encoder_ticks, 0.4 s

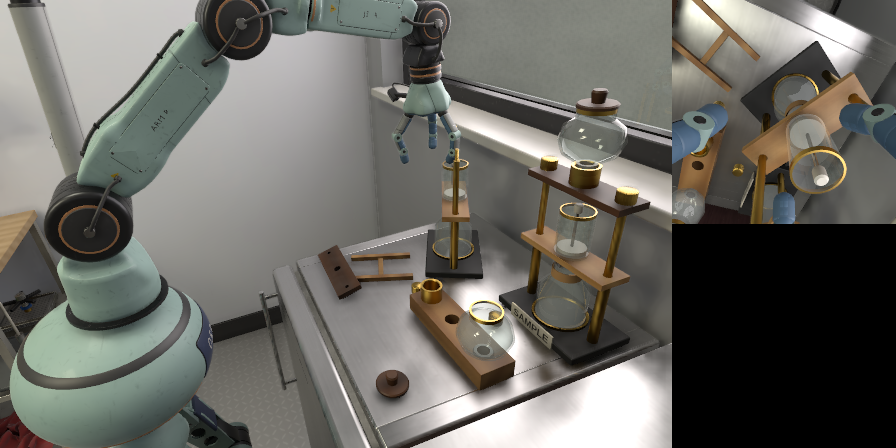R joints -6 39 60 0 74 13, 629 60 261, 5 1 -100, 99 -13 4, 88, tips 0 -52 146, 45 26 146, -45 26 147. Torso joints 314. Base. Camera 197 -715 589, 23 85 -48, 94 -32 -11
1985,2490,2733,2045,2886,2199,88,0,-52,146,45,26,146,-45,26,147,314,0,0,2048

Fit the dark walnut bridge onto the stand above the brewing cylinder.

1974,2432,2884,2043,2777,2403,89,0,-53,146,46,26,146,-46,26,147,314,0,0,2048
